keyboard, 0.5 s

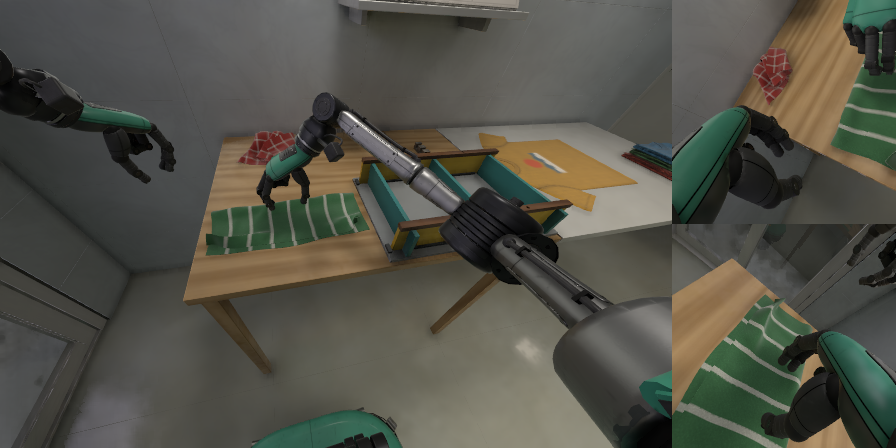R -96 358 406, 0 100 1, -97 0 -24, 60, tips 15 9 124, 23 84 125, 6 84 125, -10 41 66, -21 39 60. L -343 269 381, 0 100 0, -38 0 -92, 30, tips 15 -24 124, 24 -69 125, 6 -69 125, -10 -40 66, -21 -39 59. Base. Head -14 33. Camera 1197, 4 73 69, 100 -6 0

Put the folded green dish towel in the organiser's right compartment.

R> f37 s2 q2 L> x1
